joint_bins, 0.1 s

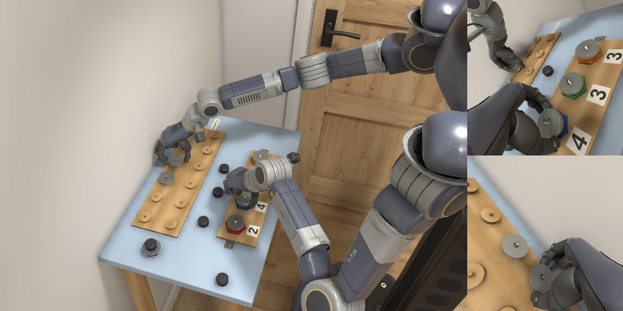R joints 9 60 -70 36 51 -40 9, 692 -69 23, 0 0 -100, 94 34 0, 45, tips 15 16 124, 23 76 125, 6 77 126, -10 40 66, -22 40 59. L joints 44 31 -90 99 20 -63 20, 445 22 40, 0 0 -100, -83 55 0, 48, tips 15 -14 125, 24 -78 126, 6 -77 126, -11 -43 56, -22 -42 51. Torso joints 646. Base. Camera 257 710 935, 21 -67 -72, -95 -30 0

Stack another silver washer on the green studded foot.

128 128 128 128 128 128 128 76 128 128 128 128 128 128 128 128 128 128 128 128 128 128 128 128 128 128 128 128 128 128 139 128 128 128 128 128 128 128 128 128 128 130 131 128 130 130 128 128 128 128
